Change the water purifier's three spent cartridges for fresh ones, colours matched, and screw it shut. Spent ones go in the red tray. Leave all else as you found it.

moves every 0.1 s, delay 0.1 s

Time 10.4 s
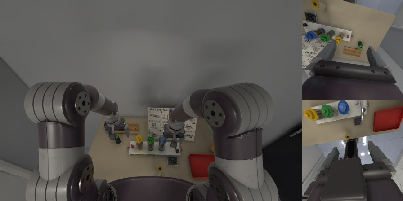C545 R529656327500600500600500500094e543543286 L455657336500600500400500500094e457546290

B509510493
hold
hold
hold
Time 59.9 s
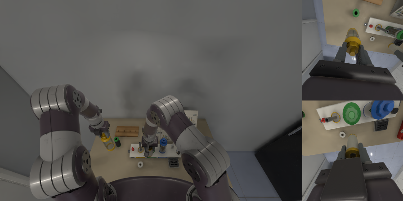C545 R497694334500600500600500501038e514574311 L428671342500600500600500501036e441557304

R472472534501500500500
R473473533
R476475530501501500500
R479479525
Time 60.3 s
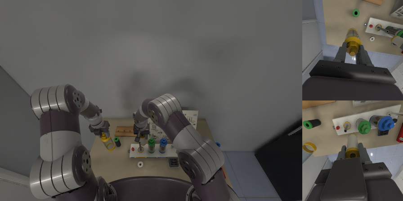C545 R485682348500600500600500501038e512573311 L428671342500600500600500501036e441557304

R485484518
R491489511
R497494505
R500498501
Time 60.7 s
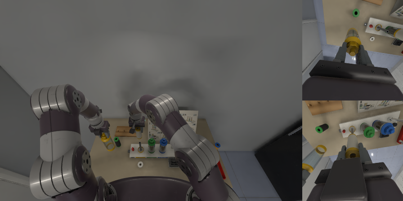C545 R479677355500600500600500500038e511574313 L428671342500600500600500501036e441557304

hold
hold
R501506495
R501515491
R501524490
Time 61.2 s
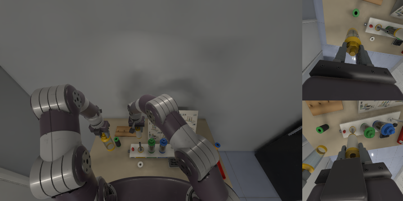C545 R479678355500600500600500500038e510575313 L428671342500600500600500501036e441557304

R502528492
R502527495
R501522497
R501516498
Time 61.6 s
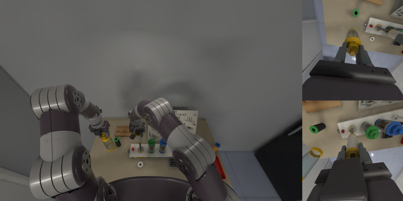C545 R479689352500600500600500500038e508581315 L428671342500600500600500501036e441557304

R502511499
R501507499
R501506498
R501504498
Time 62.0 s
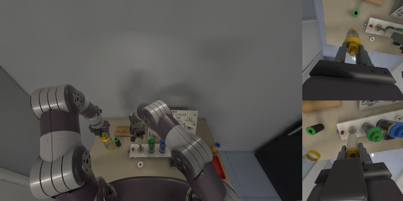C545 R479695352500600500600500500038e507585316 L428671342500600500600500501036e441557304

hold
hold
hold
hold
R501507499
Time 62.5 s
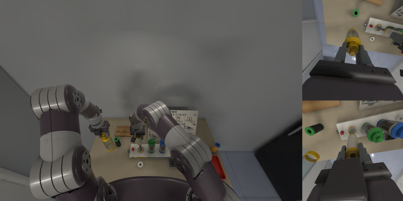C545 R479696352500600500600500500038e507586316 L428671342500600500600500501036e441557304

R501517499
R501526499
R501532499
R502535499
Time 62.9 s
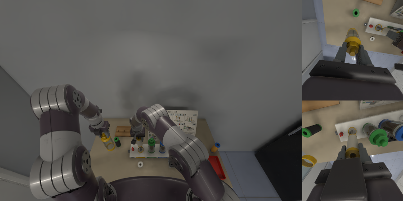C545 R479705352500600500600500500038e505592318 L428671342500600500600500501036e441557304

R502535499
R501533498
R501530498
R501524499
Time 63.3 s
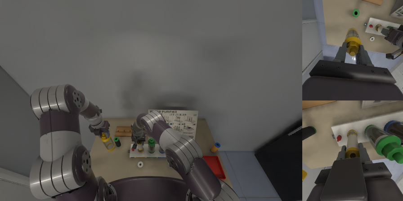C545 R479720352500600500600500500038e504604320 L428671342500600500600500501036e441557304

R501517499
R501511499
R501508499
R501505499
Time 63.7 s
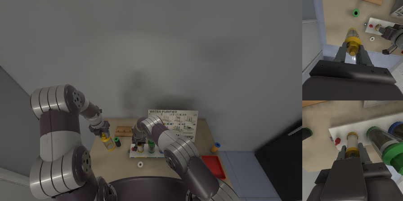C545 R479727352500600500600500500038e503612321 L428671342500600500600500501036e441557304

hold
hold
hold
R501499498499500500518
hold
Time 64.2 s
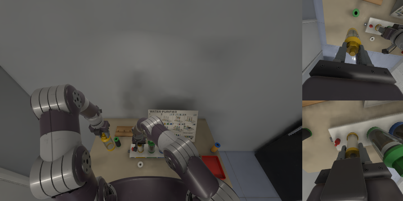C545 R479728352500600501600500500038e503614321 L428671342500600500600500501036e441557304

hold
hold
R501493499
R501484499
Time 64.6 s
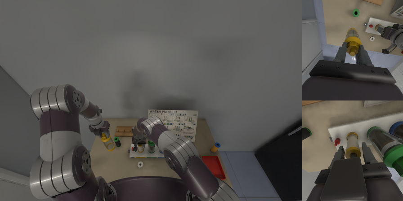C545 R479728352500600500600500500056e503613321 L428671342500600500600500501036e441557304

R501473499
R501464499
R501463497
R501469494
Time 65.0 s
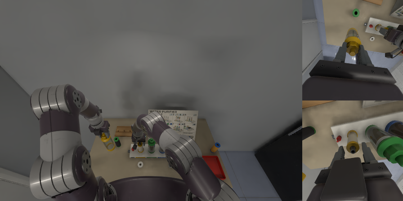C545 R479718352500600500600500500056e504604320 L428671342500600500600500501036e441557304

R501485489500500500508
R501505484500501500500
R502522478
R502533473
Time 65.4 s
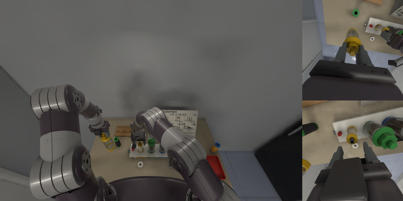C545 R479712348500600500600500500064e504597318 L428671342500600500600500501036e441557304

R502539470
R502542468
R502541469
R502537472e489529493
